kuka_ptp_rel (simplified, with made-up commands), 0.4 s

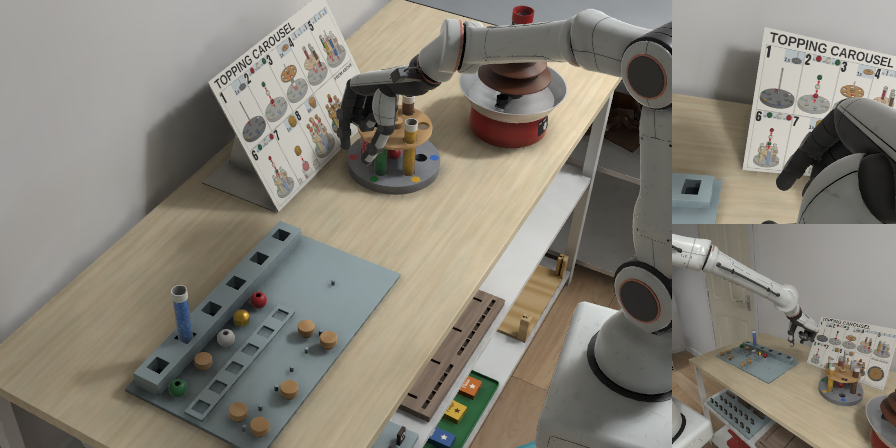R joints 29 8 109 26 34 -29, 639 -193 205, 16 30 -94, 89 -46 0, 20, tips 21 37 176, 22 96 178, 9 61 105, -14 57 94, -30 56 85. Torso joints 420. Base. Camera 114 1178 1290, 29 -70 -66, -92 -39 0

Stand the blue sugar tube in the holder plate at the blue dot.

PTP_REL {A1 -8.93, A2 2.17, A3 -3.27, A4 -2.34, A5 1.19, A6 0.72}
GRIP(20.0)
